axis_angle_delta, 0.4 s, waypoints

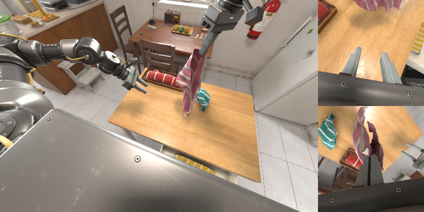R 524 14 1306, -4 18 -98, -80 59 14, 2. L 456 245 1079, 22 -65 -73, -95 -32 0, 38. Base. Camera 114 26 1521, 50 20 -84, 37 -93 0

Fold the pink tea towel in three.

right position: 2.1 -0.2 -1.2; rotation: -0.03 -0.01 -1.00 11.5; gripper: 0.1
left position: 0.7 -0.7 0.7; rotation: -0.49 -0.20 0.85 5.4
base: 0.0 0.0 0.0
